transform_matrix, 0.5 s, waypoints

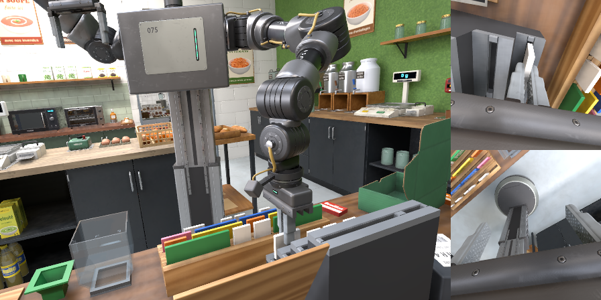R 332 -199 599, 0 0 -100, 0 -100 0, 110. L 560 279 134, 0 0 -100, -93 -38 0, 7. Base. Camera 1046 184 447, -97 -4 -23, -2 100 -8
right matrix: 1.000 -0.001 0.001 0.332 -0.001 -1.000 0.003 -0.199 0.001 -0.003 -1.000 0.599; gripper: 0.110
left matrix: 0.377 -0.926 -0.001 0.560 -0.926 -0.377 -0.002 0.279 0.001 0.002 -1.000 0.134; gripper: 0.007
base: 0.000 0.000 0.000

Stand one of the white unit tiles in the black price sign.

right matrix: 1.000 -0.001 0.002 0.332 -0.001 -1.000 0.003 -0.199 0.002 -0.003 -1.000 0.598
left matrix: 0.380 -0.925 -0.001 0.560 -0.925 -0.380 0.001 0.279 -0.002 0.000 -1.000 0.121; gripper: 0.000
